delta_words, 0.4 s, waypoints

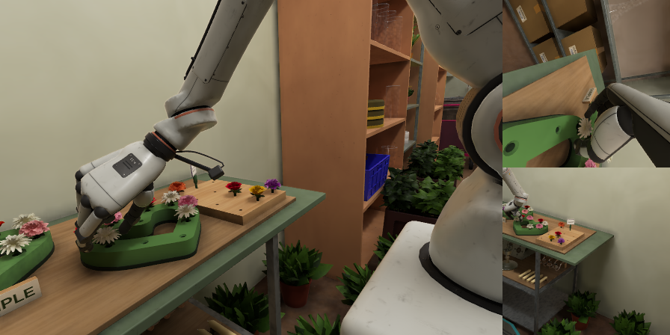R -297 242 496, -50 82 30, -51 1 -86, 34, tips 20 28 176, 21 105 178, 9 61 101, -14 57 86, -31 56 79. Base. Camera 318, -1 24 97, 100 6 0

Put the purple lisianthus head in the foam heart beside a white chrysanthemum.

R right 3 up 24 away 2 cw 1 open 1t500500500i500500500m500500504r500500507l501500503 B500500500
